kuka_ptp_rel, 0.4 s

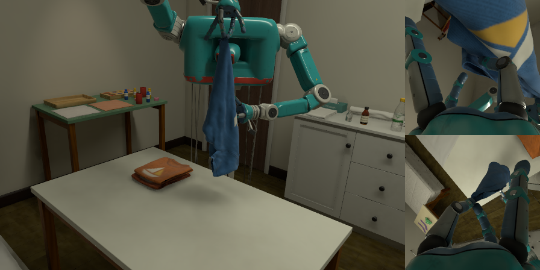R joints 110 38 -69 98 90 -101 -54, 455 -65 617, 42 -11 -90, -63 68 -37, 0, tips 0 -4 125, 83 0 119, 0 9 124, -75 0 122. L joints 25 28 -61 101 -154 -6 99, 397 -53 324, 40 -91 6, 91 40 0, 31, tips 0 22 123, 95 0 110, 0 -22 123, -95 0 110. Torso joints 663. Base. Camera 1598 -180 655, -94 4 -33, 3 100 3

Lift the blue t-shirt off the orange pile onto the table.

L: PTP_REL {A1 1.14, A2 -3.16, A3 -1.73, A4 -4.76, A5 9.23, A6 -5.70, A7 -10.08}
L: GRIP(31.8)
